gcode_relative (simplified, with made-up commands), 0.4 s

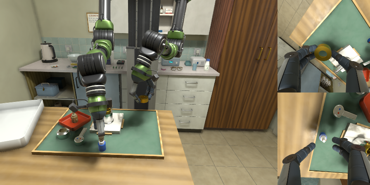R 679 -142 979, -10 -4 -99, -93 -35 10, 44, tips 0 -31 145, 12 30 146, -12 31 146. L 518 9 1037, -7 8 -99, 64 -76 -11, 33, tips 0 25 145, 12 -25 146, -12 -25 146. Base. Camera 1117 4 1343, -90 -2 -43, -3 100 2

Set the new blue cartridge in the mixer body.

T1 G91 G1 X-0.3 Y0.1 Z-1.3 A0.0 B-0.1 C-0.4 S44.7
T2 G91 G1 X-0.3 Y-0.2 Z0.2 A0.0 B0.0 C0.0 S18.5
